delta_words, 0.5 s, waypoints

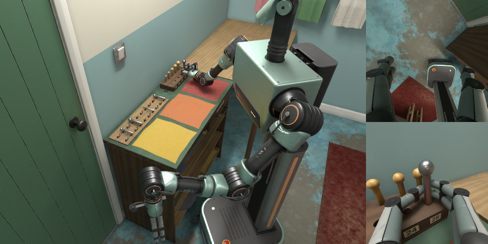R 17 959 1685, -60 4 80, 80 0 61, 9, tips 0 -12 144, 12 14 146, -12 14 146. L -94 934 520, 0 100 0, -24 0 97, 126, tips 0 75 145, 12 -74 147, -12 -74 147. Base. Camera 1828, 0 66 75, 100 -1 0

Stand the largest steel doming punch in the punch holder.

R down 8 near 1 tipaway 0 close 9t500524487i500477488m500477488 L near 1 B500500500
